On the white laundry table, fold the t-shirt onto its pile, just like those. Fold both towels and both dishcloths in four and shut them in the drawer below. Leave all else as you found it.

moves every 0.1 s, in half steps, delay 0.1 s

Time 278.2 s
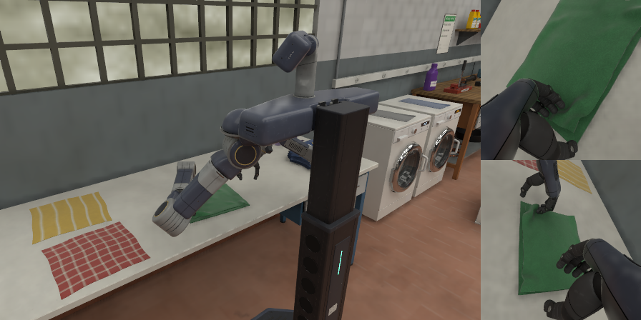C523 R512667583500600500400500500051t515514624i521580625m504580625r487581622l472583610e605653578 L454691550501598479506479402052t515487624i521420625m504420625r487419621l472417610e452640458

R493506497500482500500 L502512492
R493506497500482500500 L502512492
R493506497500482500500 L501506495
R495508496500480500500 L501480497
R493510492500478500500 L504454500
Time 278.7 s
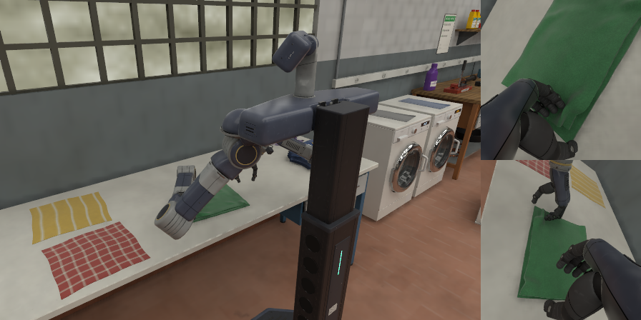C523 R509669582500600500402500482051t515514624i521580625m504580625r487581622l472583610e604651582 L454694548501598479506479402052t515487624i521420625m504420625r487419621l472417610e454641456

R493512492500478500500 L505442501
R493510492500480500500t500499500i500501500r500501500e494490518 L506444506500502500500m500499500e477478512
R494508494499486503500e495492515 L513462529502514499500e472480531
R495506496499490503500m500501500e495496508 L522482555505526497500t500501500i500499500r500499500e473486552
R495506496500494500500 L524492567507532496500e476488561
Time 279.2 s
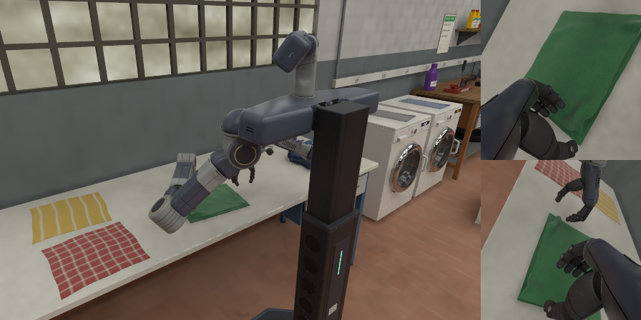C523 R507672581500600500407500464052t515513624i521580625m504580625r487581622l472583610e602648586 L455682551500598480502480402052t515487624i521420625m504419625r487419621l472417610e449636459

R493504497500496500500t500499500i500501500m500501500r500501500l500501500 L523494568508534498500m500499500l500499500e480486564
R496504498500494500500 L524494567508532498500i500499500
R495504496500494500500t500499500i500501500m500501500r500501500 L523492565508532498500t500501500r500499500
R495506496500494500500 L523492565508532498500
R495504496500494500500t500499500i500501500m500501500r500501500l501501500 L523492568508532498500t500502500i500499500m500499500l500499500
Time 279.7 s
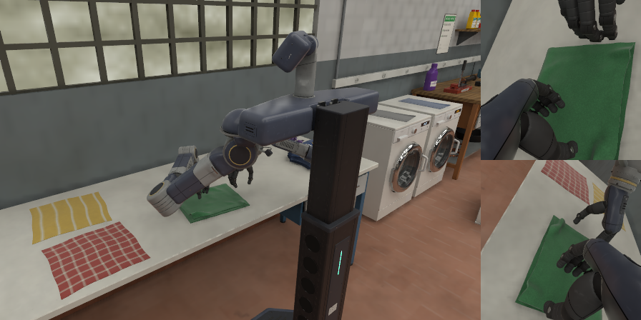C523 R505673580500600500409500458054t515512624i521581625m504581625r487582622l472584610e600648588 L461680571498599486471486405054t515488624i521419625m504418625r487418621l472416610e444633477

R493504497500496500500 L523492568508532498500
R493506497501496502500t500499500i500501500m500501500r500501500 L523492565508532498500i500499500m500499500r500499500
R495504496501494502500t500499500 L523492565508532498500i500499500
R495504496500494500500t500498500i500501500m500501500r500501500l500501500 L522492566508532498500i500499500m500499500r500499500l501499500e514476576
R496504498500494500500t500499500 L522492566508532498500i500499500
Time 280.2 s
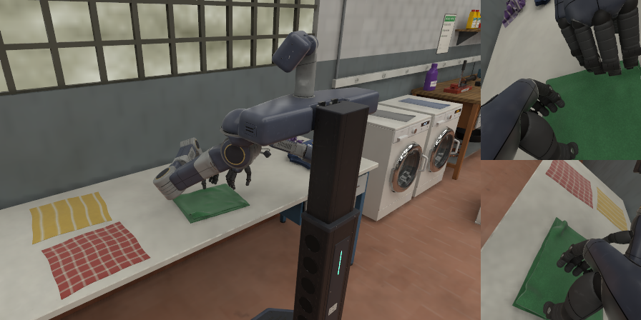C523 R503675579500600500411500454056t515511624i521582625m504583625r487583622l473585610e598647589 L468678590498600493442493418057t515489624i521417625m504417625r487417621l472415610e445629497

R495506496500494500500t500499500i500502500m500501500r500501500 L522494566508532498500t500501500i500499500m500499500r500499500
R495506496500494500500 L523494565505532497500
R495504496500496500500 L520492560506530499500
R498502497500498500500 L515494536506518499500
L505496509
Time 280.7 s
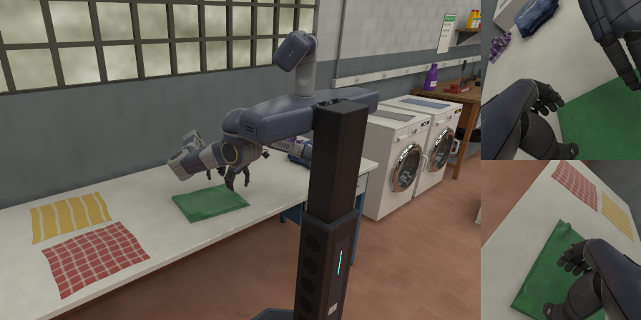C523 R502677579500600500414500449059t515510624i522584625m504584625r487584622l473586610e596647590 L473677609499600499420499440059t514490624i521416625m504416625r487416621l473414610e453622519

hold
L498498497
L501500497500500500500
hold
hold
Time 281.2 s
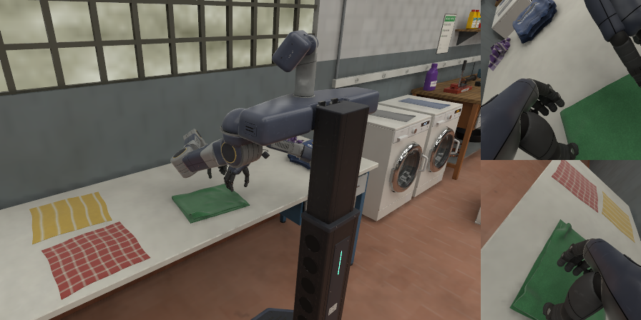C523 R501677579500600500414500449059t515510624i522584625m504584625r487584622l473586610e596647590 L474676610500600500419500441059t514490624i521416625m504416625r487416621l473414610e455621521

hold
R499498498 L498498497
hold
hold
hold
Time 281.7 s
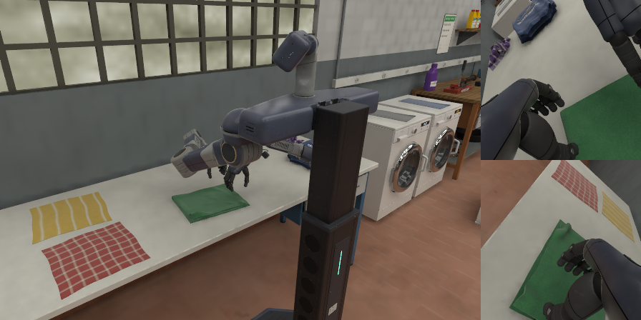C523 R501677579500600500414500449059t515510624i522584625m504584625r487584622l473586610e596646590 L474676610500600500419500441059t514490624i521416625m504416625r487416621l473414610e454621521

L488504470497486502500
R501500497 L475508440491472505500e459518433
L469508430491466505500e459518424
L470508432491466505500e468516428
L472508435490466503500e475514431
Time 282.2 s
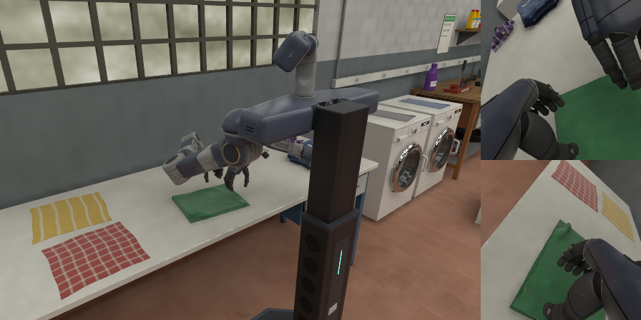C523 R501677579500600500414500449059t515510624i522584625m504584625r487584622l473586610e596647590 L469678600497600495430495429059t514490624i521416625m504416625r487416621l473414610e448624509

L474508434490466503500e478510434
L472508435491466505500
L472510435491466505500
L471510433490466503500
L471508433490466503500
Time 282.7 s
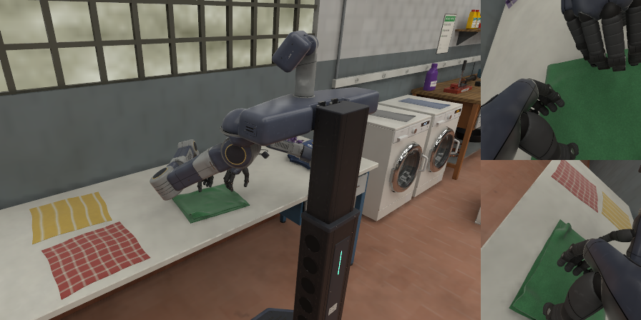C523 R501677579500600500414500449059t515510624i522584625m504584625r487584622l473586610e596647590 L461681582496599487458486410059t514490624i521416625m504416625r487416621l473414610e442628490

L472508435490466503500
L472510435489466505500e498502447
L472510435490468506500
L473510439491470505500
L485516460494480501500
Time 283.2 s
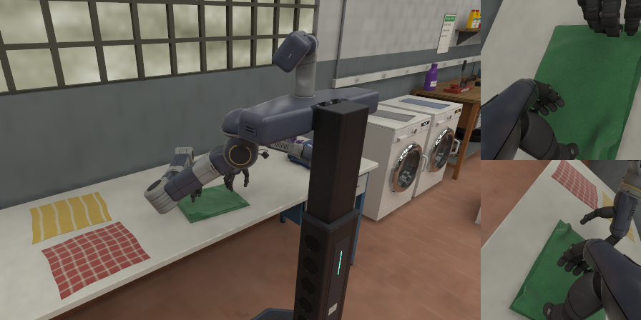C523 R501677579500600500414500449059t515510624i522584625m504584625r487584622l473586610e596647590 L452683564498597477490477403059t514490624i521416625m504416625r487416621l473414610e442631473

L497524483
L500528493
L501528495
L501528495
L502526492
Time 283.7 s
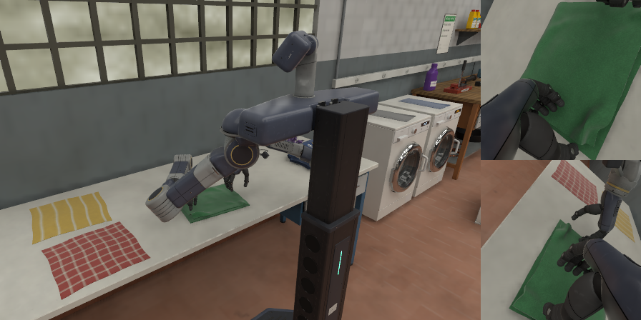C523 R501677579500600500414500449059t515510624i522584625m504584625r487584622l473586610e596647590 L450690558500597474498474403059t514490624i521416625m504416625r487416621l473414610e445634468

L504516484
L504506476e502500480
L504500472
L504498472
L504500472
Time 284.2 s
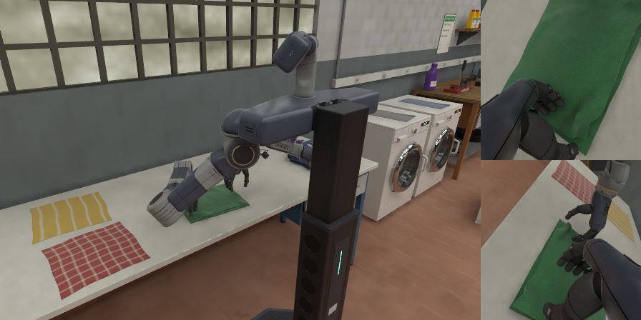C523 R501677579500600500414500449059t515510624i522584625m504584625r487584622l473586610e596647590 L451694553499597474498474403059t514490624i521416625m504416625r487416621l473414610e447636463

L504500472
L504500472
L506500471
L504498472
L505498474
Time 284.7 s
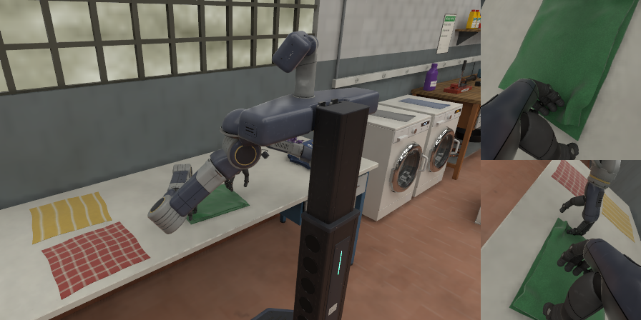C523 R501677579500600500414500449059t515510624i522584625m504584625r487584622l473586610e596647590 L452694546499597475498475403059t514490624i521416625m504416625r487416621l473414610e450636456

L505498474
L503498475
L503498475
L503498475
L503500475
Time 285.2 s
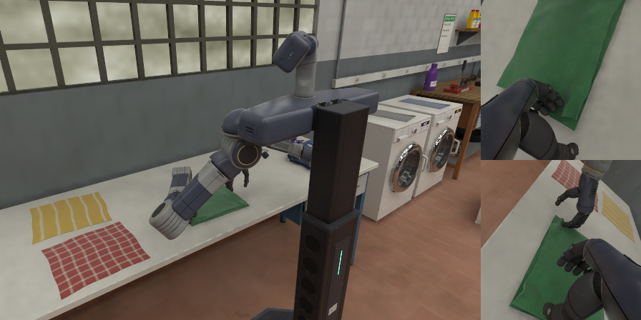C523 R501677579500600500414500449059t515510624i522584625m504584625r487584622l473586610e596647590 L452694539499597475498475403059t514490624i521416625m504416625r487416621l473414610e452636449

L504494476
L502470485
L502444496
L502434503e474472507
L505438509500502500500
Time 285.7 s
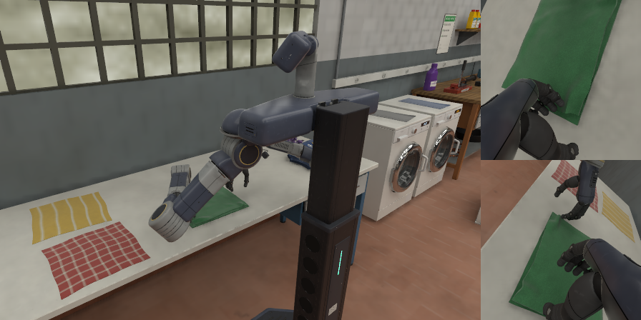C523 R501677579500600500414500449059t515510624i522584625m504584625r487584622l473586610e596647590 L452687534499597475498475403059t514490624i521416625m504416625r487416621l473414610e453634445

L514460534502512499500
L521484562505522497500
L525496576507528496500
L525498576507528496500
L526496573508528498500
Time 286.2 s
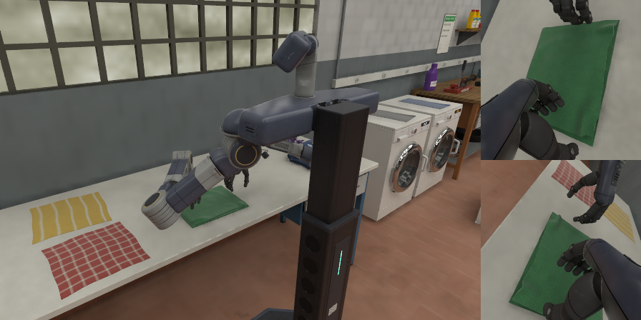C523 R501677579500600500414500449059t515510624i522584625m504584625r487584622l473586610e596647590 L456679546498597478484478404059t514490624i521416625m504416625r487416621l473414610e445630456

L526494573508528498500
L526496573508528498500e485488575
L524496574507528496500
L524496574509528495500
L524496574510528497500
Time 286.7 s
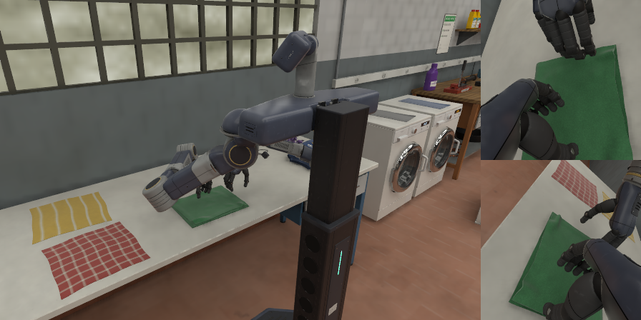C523 R501677579500600500414500449059t515510624i522584625m504584625r487584622l473586610e596647590 L463678567496599484457484411059t514490624i521416625m504416625r487416621l473414610e441628477

L524496574508526498500
L524496574508526498500
L524496574510528497500
L523496573509528495500e520482579
L523496573507528496500
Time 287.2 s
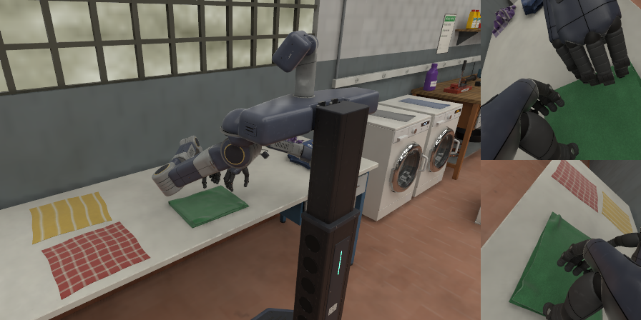C523 R501677579500600500414500449059t515510624i522584625m504584625r487584622l473586610e596647590 L469677589497600492435492425059t514490624i521416625m504416625r487416621l473414610e444626499

L523496573508528498500
L524496574508528498500
L523496568508524498500
L515496540506514499500
hold
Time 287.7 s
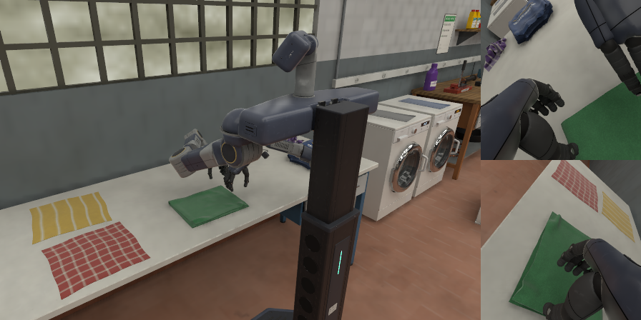C523 R501677579500600500414500449059t515510624i522584625m504584625r487584622l473586610e596647590 L476676610499600499417499444059t514490624i521416625m504416625r487416621l473414610e455620522

L498498497
L498500497500500500500
hold
hold
hold
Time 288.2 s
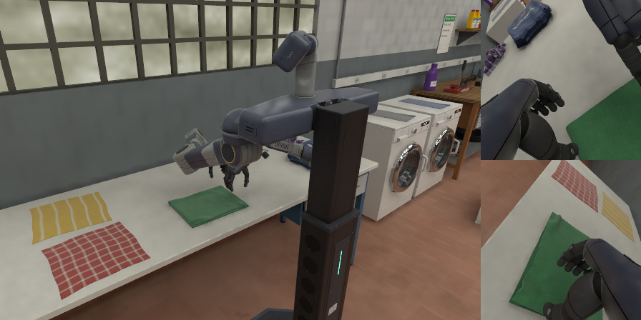C523 R501677579500600500414500449059t515510624i522584625m504584625r487584622l473586610e596647590 L476676612500600500416500446059t514490624i521416625m504416625r487416621l473414610e456619524

hold
R497524490499494503500 L498524489502496499500
R494552483499488503500 L498552485503492498500
R493562481499486503500 L497562483502492496500
R492558484499488503500 L495556484502492496500e504524488
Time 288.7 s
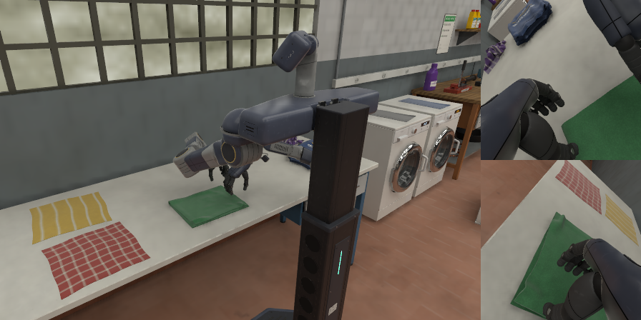C523 R500683577499600499416499445059t515510624i522584625m504584625r487584622l473586610e596648588 L476682611500600501417501444059t515490624i521416625m504416625r487416621l473414610e456623522

R497542488498494501500 L497540490
R500524496 L500524496
R502516499 L503516498
R502514499 L502514499
R501514497 L502514499
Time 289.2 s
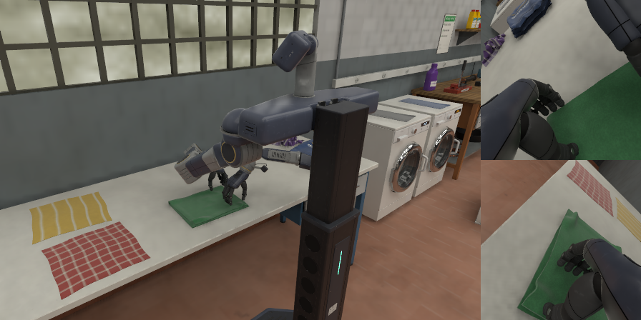C523 R499693575498600498420497441059t515510624i522584625m504584625r487584622l473586610e595651584 L475693609502600502420503441059t515490624i521416625m504416625r487416621l473414610e458627520

R501516497 L501516497
R502516499 L501516497
R502514499 L501512497
L501506497
R502504499t500501500r500497500l500497500 Lr500503500l500503500
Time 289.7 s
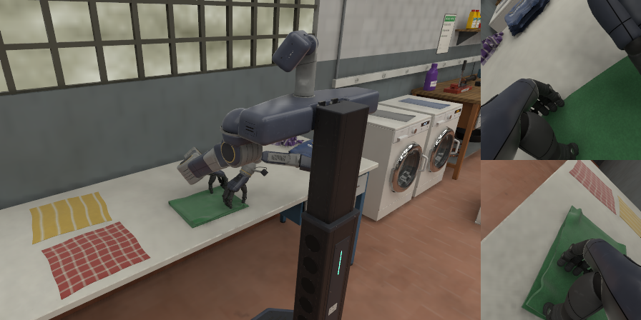C523 R499697575498600498420497441059t515510624i521584625m504584625r487584622l473586610e595652583 L475697609502600502420503441059t514490624i521416625m504416625r487416621l473414610e460628521

R499506498t500507500i499497500m500499500r500494500l500494500 L500502496t501493500i500503500m500502500r500506500l500506500
R498504497t501514499i499493500m500497500r500495500 L497502495t501485499i500508500m500504500
R498504497t502525496i499487499m500494499 L496502493t502473496i500514499m500507499
R498504497t503534492i500481498m500490499r500497500l500498500 L496502493t503466491i500519497m500511498r500504500l500503500
R497504495i500483497m500489499r500494500l500495500e497498507 L496502493t502475493i500516497m500512498r500507500l500507500
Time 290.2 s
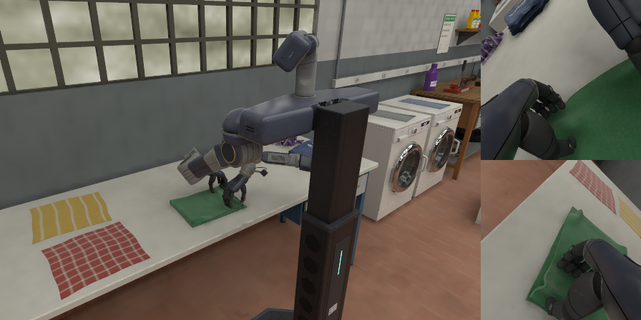C523 R499697575498600498419497441042t515522623i521578625m504581624r487579622l473580610e595652583 L475697609502600502419503441040t515477624i521423625m504420625r487421621l473420610e460628521

R497502495t501512497i500489498m500491499r500492500l500492500 L496500493t501489496r500508500l500507500
Rt500498502i500494499m500494500r500491500l500491500 L497500495t499503502i500503500m500503501r500504500
R500502496t499496503i500496500r500493500l500493500 L497500495t498513504i500498501m500499501l500501500
R497502495t499493503i500498500m500499501r500497500l500497500 L497500495t498519505i500495502m500498502r500499500l500499500
Rt499489503i500501501m500500501r500501500l500501500 L496500493t499515504i500497501m500500501r500501500l500501500
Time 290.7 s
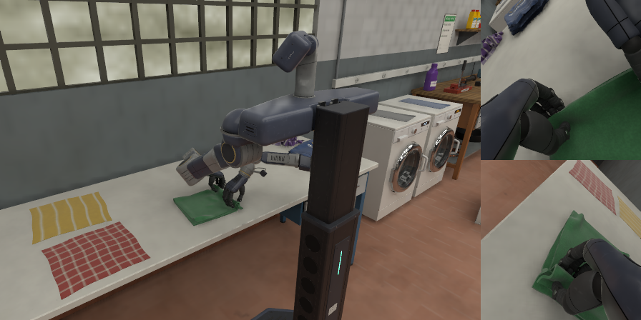C523 R498697574498600498419497441012t516540620i521566624m504569624r487568622l473570610e594652584 L473697608502600502419503441015t516462621i521433624m504430624r487429621l473427610e459629520

R498502497t499486503i500504501m500501501l500503500 L494500494t499511503i500498501m500501501
R498502497t499491503i500501501m500499501r500499500l500500499 Lt500502501i500502500m500504500r500504500l500503500
R498504497t500499501m500501501r500496500l500496500 L495502496t500495500m500501500r500506500l500506500
R498504497t501509498i500497499m500499500 L494502494t501484496i500508498m500503499r500506500l500506500
R497504495t502520494i500491498m500496499r500497500l500496500 L496502493t502474491i499514496m500506498
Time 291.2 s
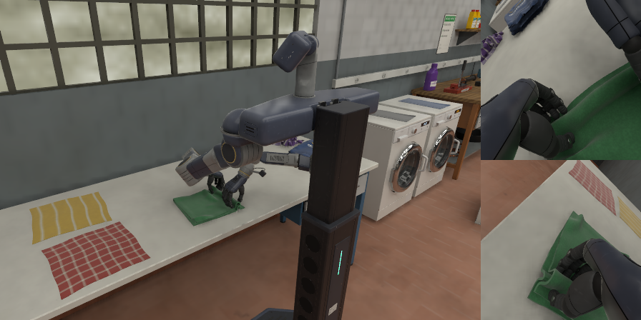C523 R497697573498600498419497441023t515529624i521566625m504567625r487567622l472569609e593652584 L472697607502600502419503441028t515474624i521432625m504432625r487432621l473430610e459629519

R497504495t503528489i500486496m500493498 L496502493t503470488i499517495m500509498r500503500l500503500
R497502495t503525489i500486496 Lt503477490m500508498
R497502495t503522490i499486495m501493498r500498500l500498500 L497500495t503479490i500514495m501507498r500503500l500503500
R497502495t503522490i499486495r500497500l500498500 L496500493t503478490i500516495m501508498r500503500l500503500
Rt503522489i499485495m500493498r500497500l500497500 L494500494t503478489l500503500
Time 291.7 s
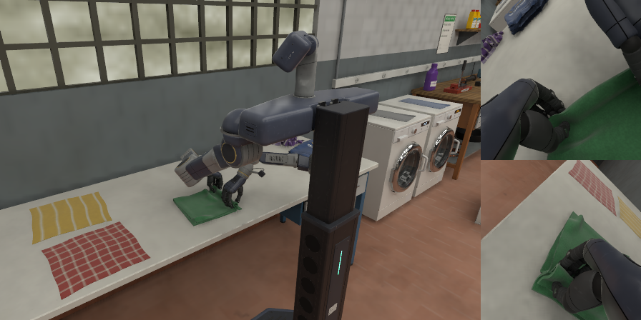C523 R496697573498600498419497441006t516542621i521562624m504564624r487564622l472565609e593652584 L471697606502600502419503441006t516458621i521438624m504436624r487438621l472436610e458629518

R497502495t503523489i500484495m500493498r500497500 L494502494i499517494m500508497r500503500
Rl500498500 L494502494t502477488i499518494m500509497r500503500l500503500
R497502495i500483494m500492497r500497500 L494502494
Rt503524488l500498500 L494502494
Lt503475488m500509497r500502500
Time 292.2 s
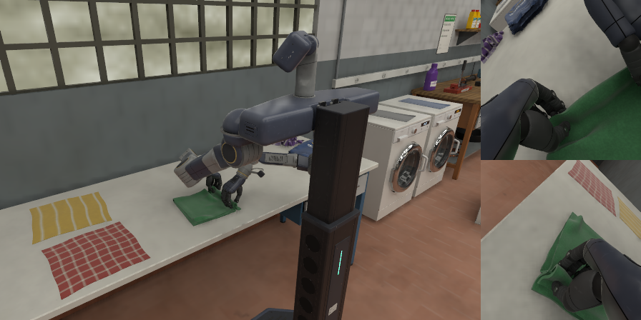C523 R495697572498600498419497441005t517542621i521562625m504563624r487561622l472562609e592652584 L470697605502600502419503441005t517459621i522439625m504438625r487441622l472440610e457629518

Li498518493l500501500
Ri499482494 L500502496m500509496
Lt503474487i499519493m500510496r500502500l500501500
hold
Rt503525487m501491497r500498499 Li499520493m501510496
Rl500499500 Ll500501500
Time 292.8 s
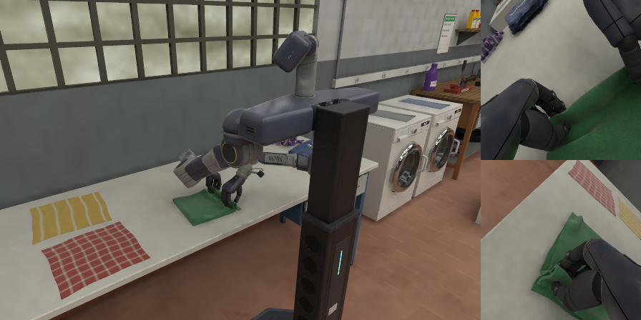C523 R495697572498600498419497441005t517542621i521562625m504562624r487559622l472560609e592651584 L470697605502600502419503441005t517458622i522439625m504438625r487443622l472442610e457630517

Lr501502499
Ri499482493 Lm501510496
Rr501498500 Lt503473486i499520492
hold
R500498496 L499496498
R499488494501498497500 L501488497498500504500l500501500
R499480494502498496500 L502480499
R498476497503500498500t502526487 L502476499498500504500i497520492m500510496
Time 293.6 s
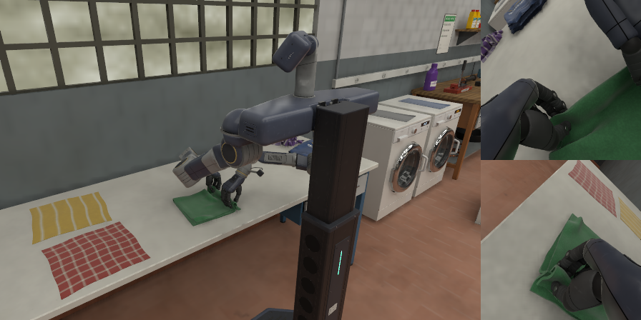C523 R495696572499600498420498440005t517542622i522562625m504562624r488559622l472559609e591651585 L470695605501600501419501441004t517458622i523439625m505439625r488444622l472443610e457629517

R496472493503500498500 L500472496500500500500
R492466491504500495500r500498499 L493464492502500496500e482486490
R488462488504500495500i498481493m500491497 L489460490504500495500m500510496r500501500
R488462488503500493500 L488462488504500495500
R487466487505500492500l500499500 L487466487504500495500
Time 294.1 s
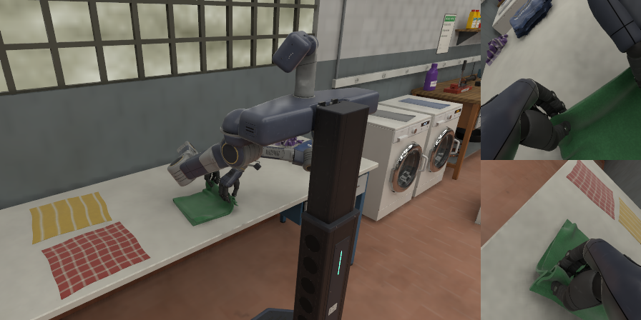C523 R492687570503600502420503440005t517542622i521562625m504562625r488558622l472559609e587648590 L468687604503600502419504441004t517458622i521439625m504439625r488445622l472444610e452627515

R484474486506500494500 L484472486504500495500i499521492r500501500
R483478484504500495500t503527486r500498500 L482478485505500492500
R483480484504500495500 L483480484505500492500t503472486i498521492
R482480485506500494500 L482480483504500495500r500502500l501501500
R482480483506500494500m501491496e461474517 L482478483504500495500m501511495
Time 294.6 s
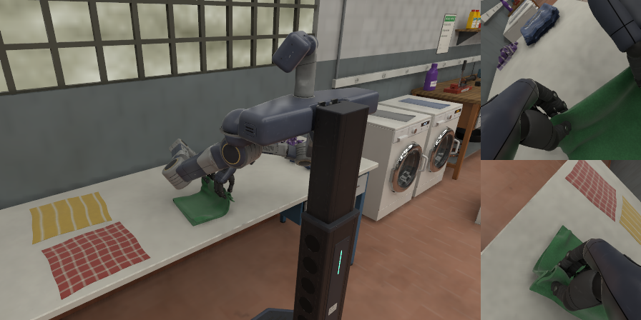C523 R488680567508599506420510440005t517542622i521562625m504561625r487558622l472558609e578643594 L463680600508599507420511441004t517458622i523440626m504439626r488445622l472444610e449627509

R481482481504500495500r500498499 L481482484505500492500i497521491
R480488482505500492500i499480493 L480490482505500492500t502472485
R477494481505500492500 L479494480505500492500
R476494480506500494500 L476494480505500492500i497522491
R476494480506500494500t502528486m500491497l500499500 L476494480505500492500
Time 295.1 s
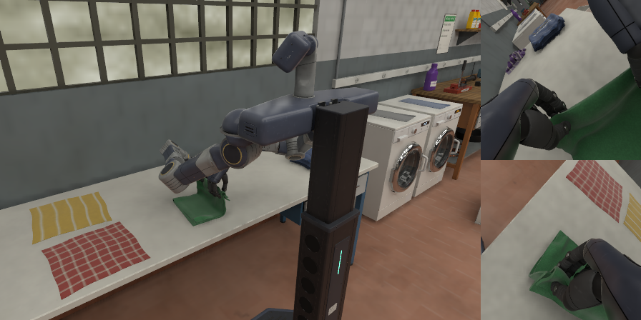C523 R482677562515598511421519441005t517541622i521561626m505561624r487557622l472558609e566637597 L457677596515598511421519442004t517458622i523439626m504439626r488446622l473445610e447628504

R478494479506500494500 L476494480506500494500
R483494484504502495500r500498500 L484494486504500495500
Rt503529485i499480492m500490496l501499500 L495498491
Rr500497499
Ri498480492 L503498501
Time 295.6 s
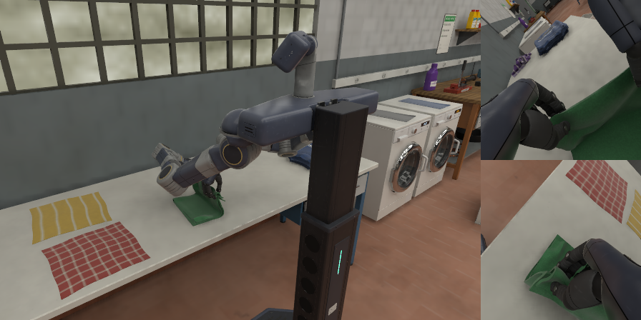C523 R477676559520597514422524442005t517541623i522561626m504560625r487557622l472557609e557633596 L453676592520597514422524443004t516458622i521439626m504439626r488446622l473445610e446629501

hold
hold
hold
R504500500 L503498501
hold
hold
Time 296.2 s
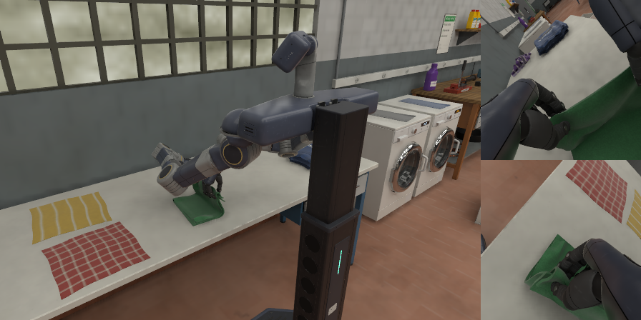C523 R478676559519597514422524442004t517541623i521561626m504560625r487556622l473557609e558634596 L453676592519597514422524443004t516458622i521439626m504439626r488446622l473445610e446629501

hold
R501500497502500499500 L501500497
R492504491502500496500 L488504488503500498500e496496498
R484510486504500495500 L476510480504500495500
R480512482504500495500 L471512475506500494500
R480512482506500494500 L472512477506500494500
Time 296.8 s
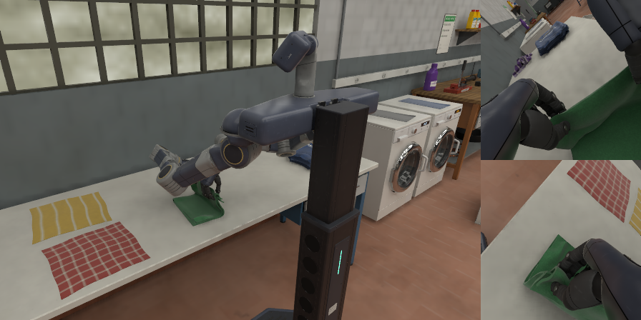C523 R476677558522596515422526443004t517541623i521561626m504560625r487556622l473557609e554633595 L450677591521597516422526443004t516458622i521439626m504439626r488446622l473445610e446629500

R480510482506500494500 L472510477505500492500
R482512483504500495500 L474512476503500493500
R483518484504500495500 L479518480504500495500
R484522486506500494500 L482522485506500494500
R486524485506500494500 L486524488505500492500
